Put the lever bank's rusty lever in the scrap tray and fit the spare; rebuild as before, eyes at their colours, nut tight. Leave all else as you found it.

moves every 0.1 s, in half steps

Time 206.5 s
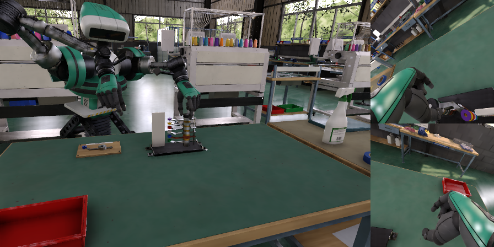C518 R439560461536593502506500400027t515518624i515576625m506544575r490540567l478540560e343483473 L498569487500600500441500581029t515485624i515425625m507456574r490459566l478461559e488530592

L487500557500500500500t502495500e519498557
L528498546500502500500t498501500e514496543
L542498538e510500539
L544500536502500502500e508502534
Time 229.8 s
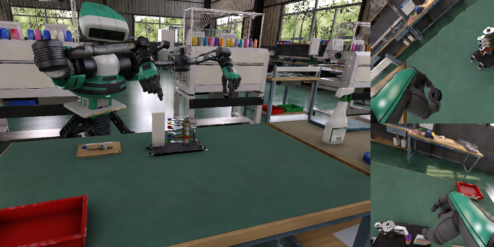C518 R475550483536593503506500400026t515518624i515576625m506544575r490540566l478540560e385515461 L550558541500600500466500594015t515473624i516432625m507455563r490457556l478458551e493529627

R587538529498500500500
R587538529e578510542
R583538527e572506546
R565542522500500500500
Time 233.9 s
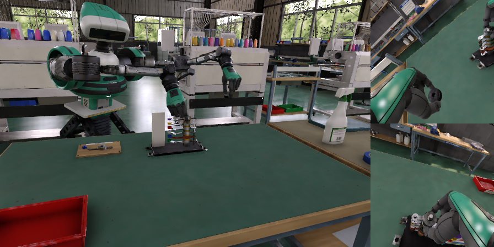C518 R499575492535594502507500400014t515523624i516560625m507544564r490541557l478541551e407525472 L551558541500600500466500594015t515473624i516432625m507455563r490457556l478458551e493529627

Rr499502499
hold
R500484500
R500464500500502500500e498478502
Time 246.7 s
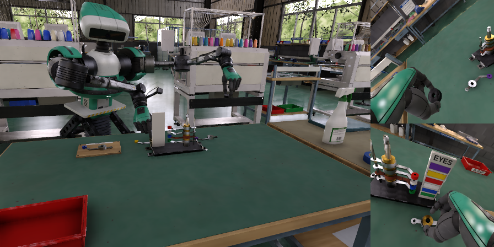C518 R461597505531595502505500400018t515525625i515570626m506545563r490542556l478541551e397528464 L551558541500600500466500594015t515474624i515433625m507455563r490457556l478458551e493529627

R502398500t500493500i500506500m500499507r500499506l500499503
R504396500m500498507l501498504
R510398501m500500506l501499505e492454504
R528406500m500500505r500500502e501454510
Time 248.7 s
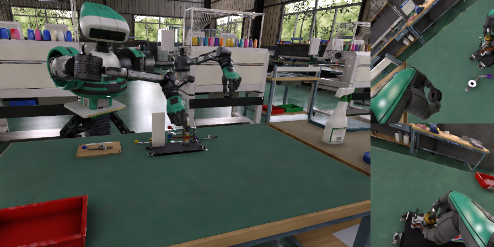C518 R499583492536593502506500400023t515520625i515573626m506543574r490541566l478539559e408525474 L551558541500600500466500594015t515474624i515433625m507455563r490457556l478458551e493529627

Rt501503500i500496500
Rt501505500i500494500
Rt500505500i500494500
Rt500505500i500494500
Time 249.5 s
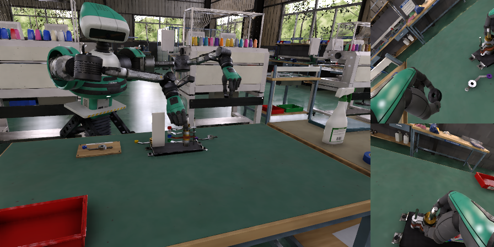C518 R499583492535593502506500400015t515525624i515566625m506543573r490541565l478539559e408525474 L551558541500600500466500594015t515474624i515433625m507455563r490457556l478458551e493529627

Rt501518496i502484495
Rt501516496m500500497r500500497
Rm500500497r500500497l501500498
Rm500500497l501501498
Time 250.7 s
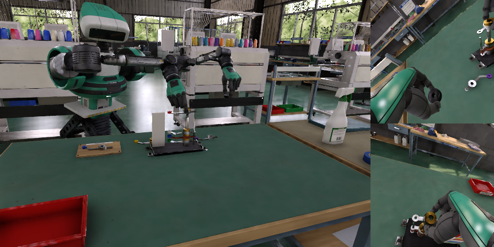C518 R499564493535594501504500400014t515526624i515565625m507544564r490541557l478541551e407517474 L551558541500600500466500594015t515474624i515433625m507455563r490457556l478458551e493529627

R492464530e505482510
R485486551500500502500e511488515
R478500573500500504500e521492523
R473508589500498504500e525500525 Lt500487497i503514496
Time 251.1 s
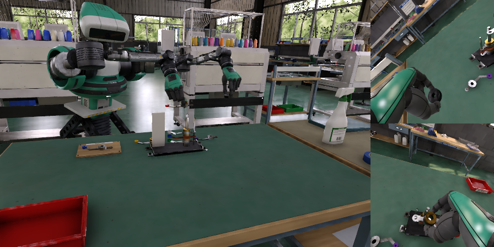C518 R495562505534594501504500400014t515526624i515565625m507545563r490542556l478542551e410514477 L551558541500600500466500594015t515474624i515433625m507455563r490457556l478458551e493529627

R471510597500498504500e526500529
R471516597e532500538
R473530587500500504500
R476550575500498506500
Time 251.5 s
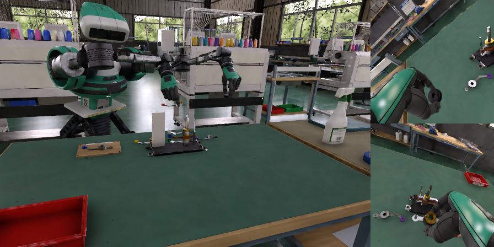C518 R489567525532595501505499400014t515526624i515565625m507545563r490542556l478542551e416515485 L551558541500600500466500594015t514474624i516433625m507455563r490457556l478458551e493529627

R483572551
R490590528
R495598512e512544507
R498598504e510542509
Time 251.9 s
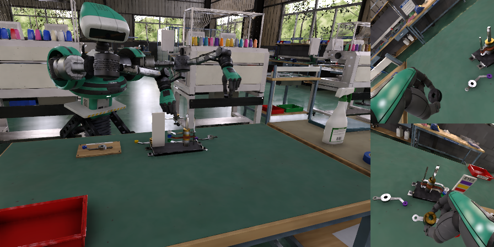C518 R487587530531595501506499400014t515526624i515565625m507545563r490542556l478542551e420524489 L551558541500600500466500594015t514474624i516433625m507455563r490457556l478458551e493529627

R498592500e508542506 Lt502486497
R498580500e506538506
R498560500e504530506
R498536498e502518504
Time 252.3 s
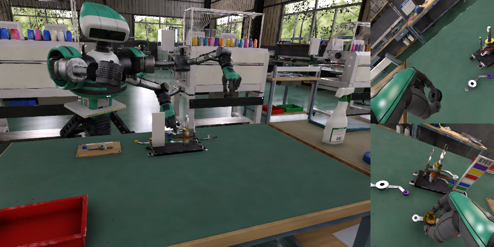C518 R487602530531595501506500400014t515526624i515565625m507545563r490542556l478542551e422532491 L551558541500600500466500594015t514474624i516433625m507455563r490457556l478458551e493529627

R498524500e502512504
R498518500
R500508500
hold
hold
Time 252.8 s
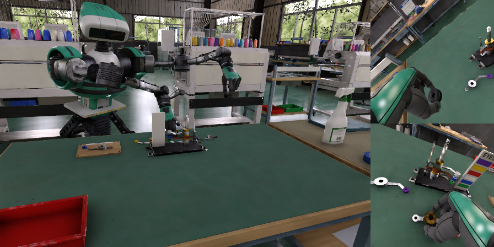C518 R487605530531595502506500400014t515526624i515565625m507545563r490542556l478542551e422534491 L551558541500600500466500594015t514474624i516433625m507455563r490457556l478458551e493529627

Lt503486497
Rt501508498i501492498
Rt501500500i500499500
R500500500t500499500i500501500
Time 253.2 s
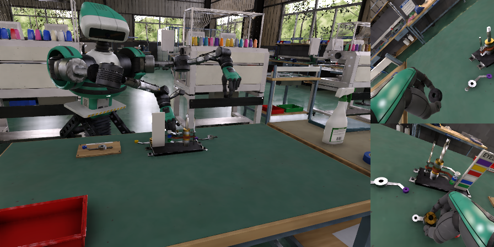C518 R487605530531595502506500400016t515525624i515565625m507545563r490542556l478542551e422534491 L551558541500600500466500594015t516474624i516433625m507455563r490457556l478458551e493529627

R500498500t500499500i500502500
R500478500t500499500i500503500
R500442500t500498500i500503500
R500412500t500494500i500508500m500499504r500500503l500499503e494454492
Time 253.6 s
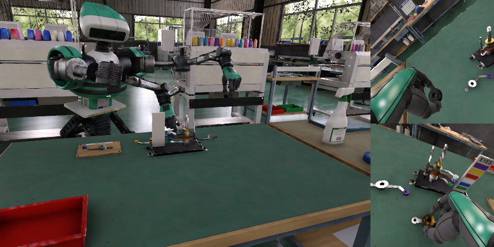C518 R487600530531595502506500400019t515523624i515568625m507545563r490542556l478542551e421532490 L551558541500600500466500594015t516474624i516433625m507455563r490457556l478458551e493529627

R500400500t500495500m500500506r500499504e492448492
R500394500t500497500m500500506r500497504l501498506e490452491
R502392498m500500506r500499505e490450495
R507400482m500499505r500500504l500500503e485454489
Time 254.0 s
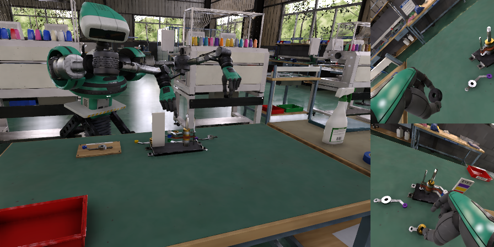C518 R487577530531595501506500400027t515518624i515575625m507545570r490540562l478539557e420520488 L551558541500600500466500594015t516474624i516433625m507455563r490457556l478458551e493529627

R512412457500500498500r500501503l500500502e477462479
R520432433r500500502e470472468
R527458413500500496500r500500502e466484462
R529480401500500494500l501500501e466496460
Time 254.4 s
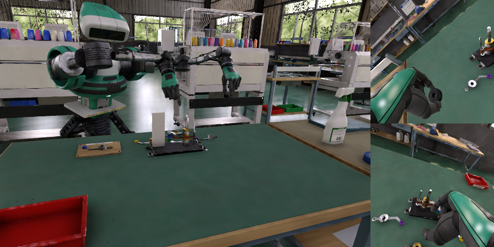C518 R492562517532595502506500400027t515518624i515575625m507544574r490540565l478539559e414514482 L551558541500600500466500594015t516474624i516433625m507455563r490457556l478458551e493529627

R530490397e466500462
R527494403500502496500m500500501e470502468
R523500415500502496500
R517526439498500496500
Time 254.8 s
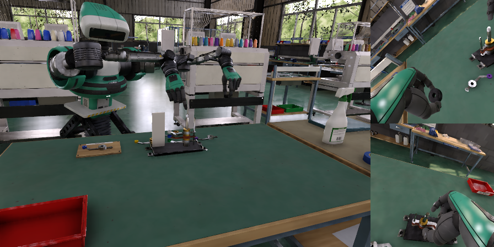C518 R498561496534594502505500400026t515518624i515576625m507544574r490541566l479539559e408515475 L551558541500600500466500594015t516474624i516433625m507455563r490457556l478458551e493529627

R510558468
R503586490
R498598500e504538496
R496590502t500502500i500498500e506534500
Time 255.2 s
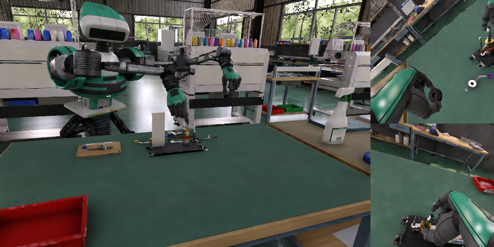C518 R500578492535594502506500400026t515518624i515576625m507544574r490541566l479539559e408523474 L551558541500600500466500594015t516474624i516433625m507455563r490457556l478458551e493529627

R498570502t501507499i501493499m500500498r500500499l500500499e504530500
R498542500t500502500i500498500m499500500r500499500l500499500e506522502
R498518500t500499500i500501500l500500501e502508500
Rm500500501r500500501l500500501
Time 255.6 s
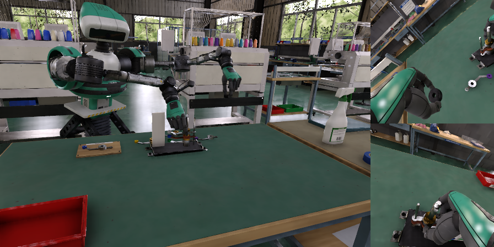C518 R499588492535593502506500400022t515521624i515573625m506544574r490540566l479539559e409527474 L551558541500600500466500594015t516474624i516433625m507455563r490457556l478458551e493529627

hold
Rt500504500i500496500
hold
R500500500t500504500i500496500
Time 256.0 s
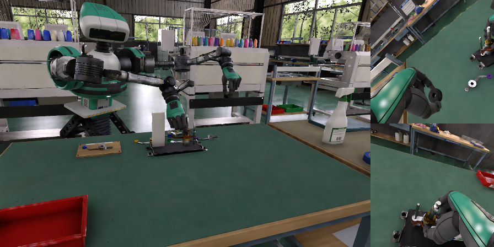C518 R499588492535593502506500400019t515523624i515570625m506544574r490540566l479539560e409527474 L551558541500600500466500594015t516474624i516433625m507455563r490457556l478458551e493529627

Rt500503500i500496500
Rt500503500i500496500
Rt500498500i500496500
Rt500499500i499500500
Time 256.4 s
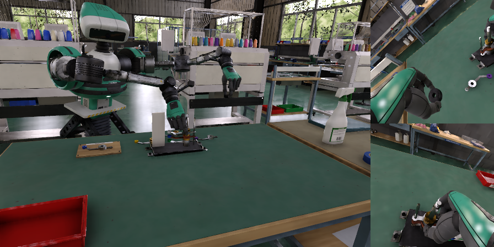C518 R499588492535593502506500400017t515523624i515567625m506544574r490540566l479539560e409527474 L551558541500600500466500594015t516474624i516433625m507455563r490457556l478458551e493529627

Rt500506499i500495499m500500499r500500499l500500499
Rt501513498i502489497m500500497r500500497l500500497
Rt501516496i502485495l501500497
Ri502486496m500500497r500500497
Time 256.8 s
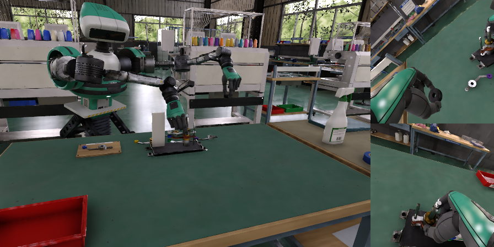C518 R499588492535593502506500400014t515526624i515566625m507544572r490540564l479539557e409527474 L551558541500600500466500594015t516474624i516433625m507455563r490457556l478458551e493529627

Rt501515496i502485496m500500497r500500497l501501497
Ri502486496m500500497r500500497
Rm500500497r500500497l500500498
Rm500500497r500500497l500500498
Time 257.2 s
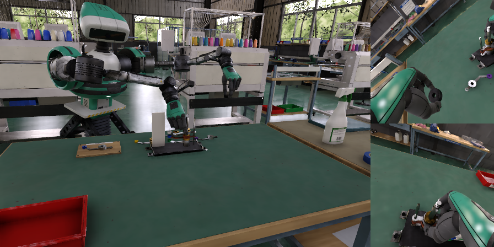C518 R499588492535593502506500400014t515526624i515566625m507544568r491540560l479540554e409527474 L551558541500600500466500594015t516474624i516433625m507455563r490457556l478458551e493529627

R500486500
R500464500m500500497r500501498l500501498
R500438500500502500500
R500416500
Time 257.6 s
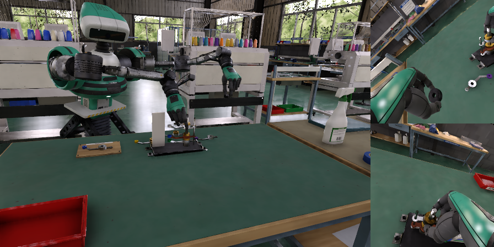C518 R499579492535594501505500400014t515526624i515566625m507544564r491541558l479541552e408524474 L551558541500600500466500594015t516474624i516433625m507455563r490457556l478458551e493529627

R500406500m500501498r499501499l500501499e492456502
R500412502500502500500e494454506
R497430510
R493458526500500502500r500501499
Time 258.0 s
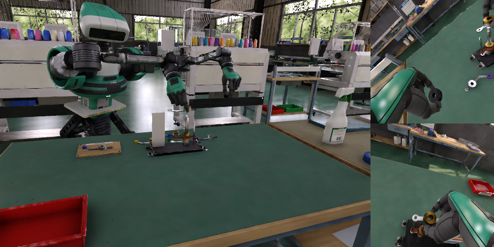C518 R499562494535594501504499400014t515526624i515566625m507545563r490542557l478542551e407516475 L551558541500600500466500594015t516474624i516433625m507455563r490457556l478458551e493529627

R487482545500498504500
R480502565502498504500
R478522577502498506500
R478542575500498506500
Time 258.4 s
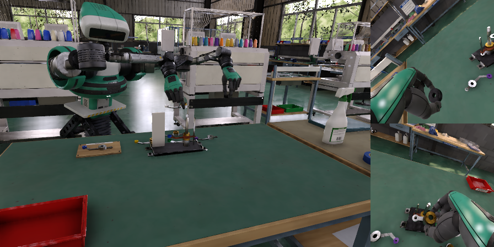C518 R495565508532595502505500400014t515526624i515566625m507545563r490542556l478542551e411516478 L551558541500600500466500594015t516474624i516433625m507455563r490457556l478458551e493529627

R481564561e525520521
R488584539500500502500e519528515
R493596518e516542509
R496602506e514548507
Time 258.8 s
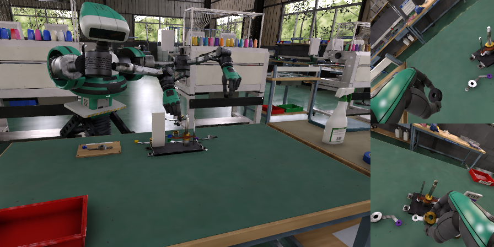C518 R492583515531595501505500400014t515526624i515566625m507545563r490542556l478542551e415522482 L551558541500600500466500594015t516474624i516433625m507455563r490457556l478458551e493529627

R498598500e510546505
R498588500e508542506
R498570500
R498548500500500500500
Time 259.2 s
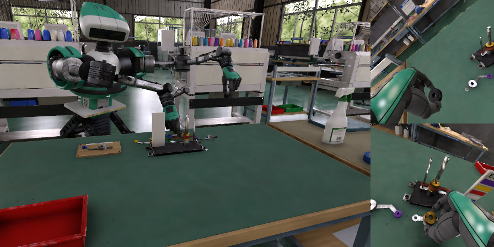C518 R492601515531595502505500400014t515526624i515566625m507545563r490542556l478542551e417531483 L551558541500600500466500594015t516474624i516433625m507455563r490457556l478458551e493529627

R498532500t503515496r500501499
R498522502
R498514500
hold
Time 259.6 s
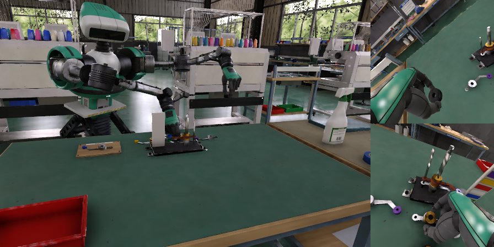C518 R492605515531595502506500400014t516526624i515565625m507545563r490543556l478542551e417535484 L551558541500600500466500594015t516474624i516433625m507455563r490457556l478458551e493529627

Lt501486496i501513496
hold
hold
Rt500508498i501493498
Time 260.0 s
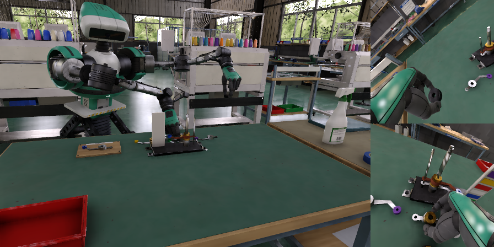C518 R492605515531595502506500400014t516526624i515565625m507545563r490543556l478542551e417535484 L551558541500600500466500594015t516474624i515433625m507455563r490457556l478458551e493529627

R500500500t500501500i500500501
R500498500t500499500i500501500
R500492500
R500462500i500501500
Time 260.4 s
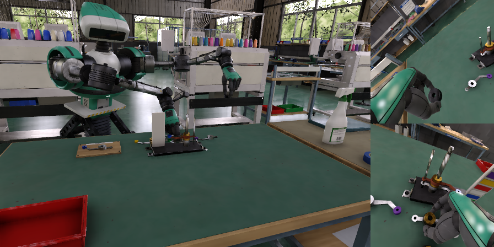C518 R492604515530595502505500400017t516524624i515567625m507545563r490543556l478542551e417534484 L551558541500600500466500594015t516474624i515433625m507455563r490457556l478458551e493529627

R500426500t500499500i500501500e494460492
R500404500t500496500i500505500m500499503r500499502l500499501e492448492
R500396500i500506500m500499507r500497503l501497503e490446493
R502394500t499497500m500498507r500498506l500498505 Lt500486497i502513497
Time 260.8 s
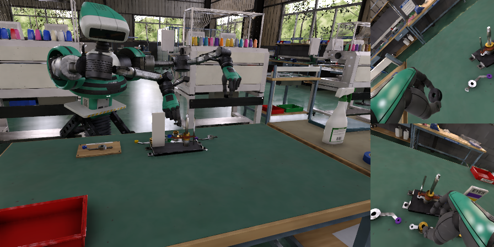C518 R492583515531595502506500400022t516521624i515572625m507544568r490541558l479539553e415525482 L551558541500600500466500594015t516474624i515433625m507455563r490457556l478458551e493529627

R502396494m500500506r500499504
R507404474500500500500i500501500m500500505l500500502
R515414453500500498500r500500502l501500502e475462483
R522440429500500494500e471474476
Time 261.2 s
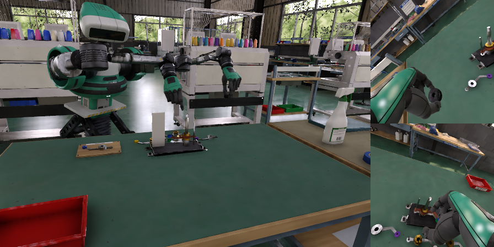C518 R495564508532595502506500400023t515520624i515574625m507543574r490540562l479539557e412516480 L551558541500600500466500594015t515474624i516432625m507455563r490457556l478458551e493529627

R525468413500500492500r500500502e471490472
R522496419500500494500r500500502l500500502
R515520439500500496500r500500502
R508556468r500500502
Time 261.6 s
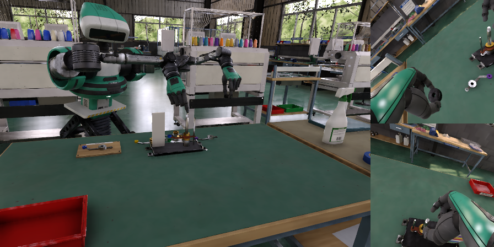C518 R499565492535594502505500400024t515520624i515574625m507543574r490540565l479539559e407516474 L551558541500600500466500594015t515474624i516432625m507455563r490457556l478458551e493530627

R501586490
R500598500e506540498
R498596500e508536502
R498578502
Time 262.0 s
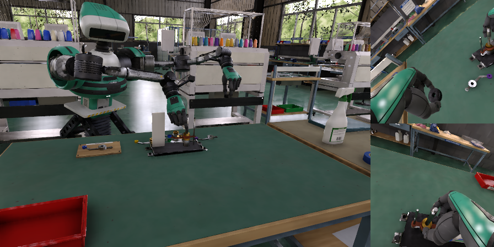C518 R499585492535594502506500400024t515520624i515574625m507543574r490540566l479539559e408525474 L551558541500600500466500594015t515474624i516432625m507455563r490457556l478458551e493529627

R498558502
R498530500
R498510500
hold
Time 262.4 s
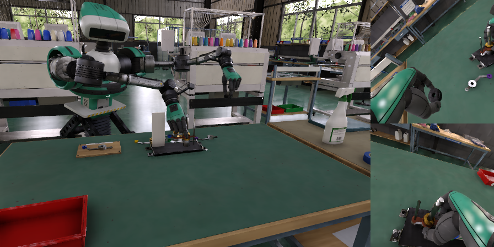C518 R499591492535594502506500400024t515520624i515574625m507543574r490540566l479539559e409529474 L551558541500600500466500594015t515474624i516432625m507455563r490457556l478458551e493529627

Rt500502500i500498500
Rt500504500i500495500
Rt500504500
Rt500504500i500495500
Rt500503500i500495500
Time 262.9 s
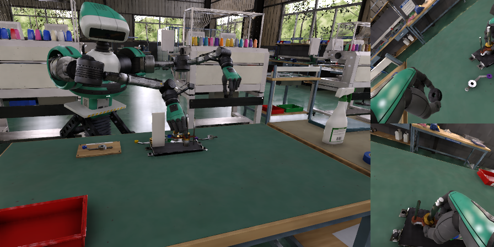C518 R499591492535594502506500400017t515524624i515569625m507543574r490540566l479539559e409529474 L551558541500600500466500594015t515474624i516432625m507455563r490457556l478458551e493529627

Rt500503500i500495500
Rt500504500i500495500
Rt500501499i500498499
Rt500506499i501494498m500500499r500500499l500500499
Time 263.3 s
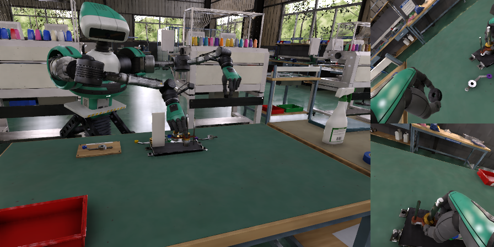C518 R499591492535594502506500400014t515526624i515566626m507543574r490540566l479539559e409529474 L551558541500600500466500594015t515474624i516432625m507455563r490457556l478458551e493529627

Ri501493498m500500497r500500497l501500498
Rt500507499l501500497
Rm500500497r500500497
Rm500500497r500500497l500501498
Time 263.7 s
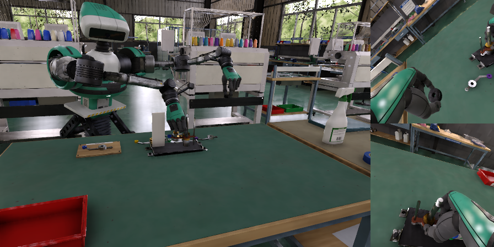C518 R499591492535594502506500400012t515527624i515564625m507543571r490540563l479539556e409529474 L551558541500600500466500594015t515474624i516432625m507455563r490457556l478458551e493529627

Rt500508498i501493498m500500497l500501498
Rt500509498i501492498m500500497r500501498
R500494500t500510498i501490498m500500497r500501498l500501498
R500464500
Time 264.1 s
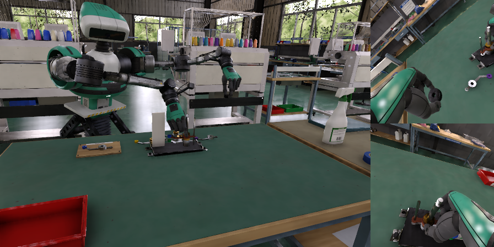C518 R499590492535594502506500400011t515528624i515564625m507544567r491541560l479540554e409529474 L551558541500600500466500594015t515474624i516432625m507455563r490457556l478458551e493529627

R500432500t501511497i502489497m500500497r499501497l500501498e498466500
R500408500t501509498i501491498m500501498l500501498e494454500
R502400502t501506499i500495499e494456502
R504404504t502507498i501493498r500501499e498460506
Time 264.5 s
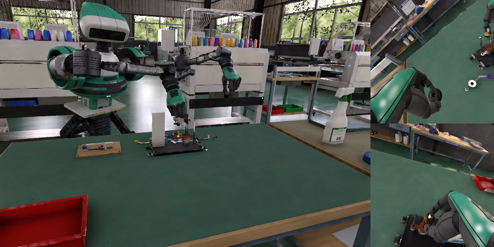C518 R499573492535594502506500400012t515527624i515564626m507544564r490542557l478542552e407520474 L551558541500600500466500594015t515474624i516432625m507455563r490457556l478458551e493529627

R509420511500498500500t502508498i502492497e503464512
R531450528500490500500t501509498i501490497m499501499
R549480549500484500500t501511497i501490497
R563502562500480500500i501489497
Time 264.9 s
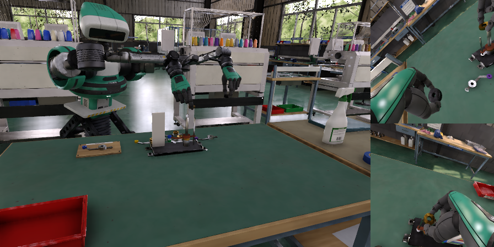C518 R505562498535594504512500401012t515527624i515564625m506545563r490543557l478542551e411516479 L551558541500600500466500594015t515474624i516432625m507455563r490457556l478458551e493529627

R570508568500476498500r500501499
R572508570498476498500l500500499e545510561
R570512570498476498500
R566528566500476498500e541538560
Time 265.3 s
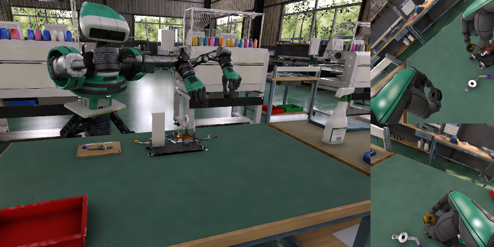C518 R520564514533594510529500404012t515528624i515564625m506545563r490543556l478542551e421519492 L551558541500600500466500594015t515474624i516432625m507455563r490457556l478458551e493529627

R559550557500478498500e535554554
R542574538500486498500e526564541
R523590521
R508600508e505566514
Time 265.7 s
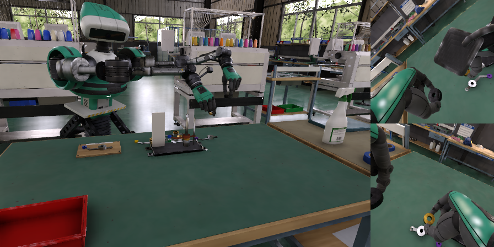C518 R530578523532594514539500408012t515528624i515564625m506545563r490543556l478542551e427531502 L551558541500600500466500594015t515474624i516432625m507455563r490457556l478458551e493529627

R500602502e499568510
R498596500e497558510
R498582500e497548512
R498550500e498532508
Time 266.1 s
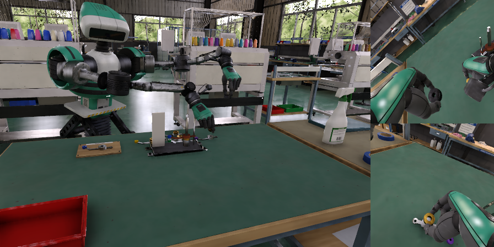C518 R530598523532594514539500408012t515528624i515564625m506545563r490543556l478542551e427544504 L551558541500600500466500594015t515474624i516432625m507455563r490457556l478458551e493529627

R498516500
hold
hold
R498508500t501513497i502487496
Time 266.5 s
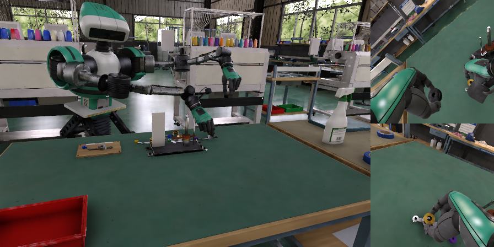C518 R530601523533593514539500408012t515528624i515564625m506545563r490543556l478542551e426545505 L551558541500600500466500594015t515474624i516432625m507455563r490457556l478458551e493529627

R498516500t501510497i502489497
R498512500t500503499i500496499
R500502500t500499500i500501500
R500500500t500499500i500502500
